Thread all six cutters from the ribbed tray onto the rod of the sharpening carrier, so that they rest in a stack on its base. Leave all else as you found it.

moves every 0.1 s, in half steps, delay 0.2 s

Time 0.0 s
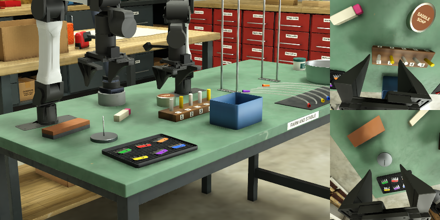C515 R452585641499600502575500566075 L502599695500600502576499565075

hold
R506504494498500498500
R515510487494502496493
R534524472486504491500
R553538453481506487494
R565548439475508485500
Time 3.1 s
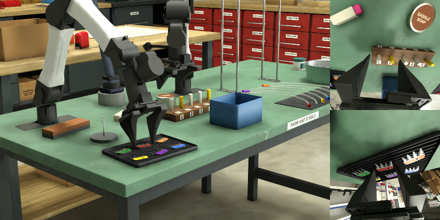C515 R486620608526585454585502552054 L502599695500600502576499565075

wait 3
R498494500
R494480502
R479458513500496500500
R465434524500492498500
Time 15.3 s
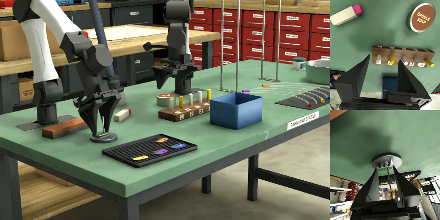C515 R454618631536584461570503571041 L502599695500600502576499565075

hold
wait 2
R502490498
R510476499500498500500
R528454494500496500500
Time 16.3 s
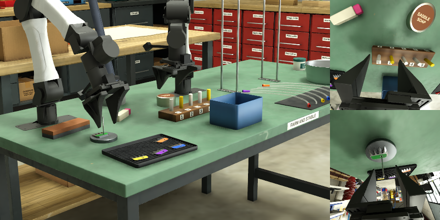C515 R461610629538584462567503574054 L502599695500600502576499565075

R601504477502484502500
R601512475502486502500
R597518477500486502500
R581526484500488502500
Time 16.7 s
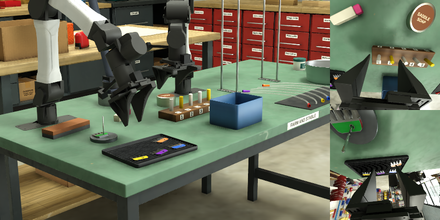C515 R481609624542584466559503581054 L502599695500600502576499565075

R563528489502490500500
R542524492502494500500
R528516496500496500500
R516508497
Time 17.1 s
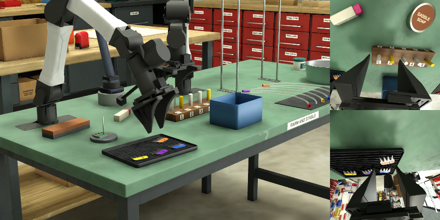C515 R496613621544585470553503585054 L502599695500600502576499565075

R508504498
hold
hold
R504512500
R506520502
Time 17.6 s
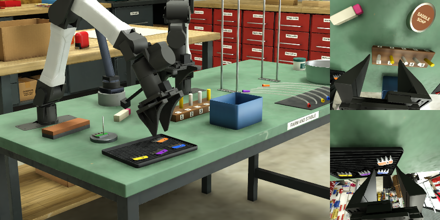C515 R498615620544585470552503585054 L502599695500600502576499565075

R504526502
R502524502
R500520500
R500516500
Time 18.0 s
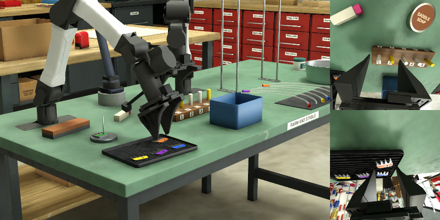C515 R499618620544584470552503585054 L502599695500600502576499565075

hold
hold
R498506502500500502478
hold
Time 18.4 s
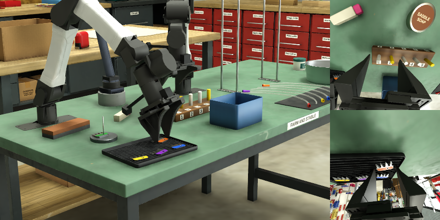C515 R499620620544584470552503585054 L502599695500600502576499565075

hold
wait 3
R494492500
R486474499502502502500
R468450506500506500500
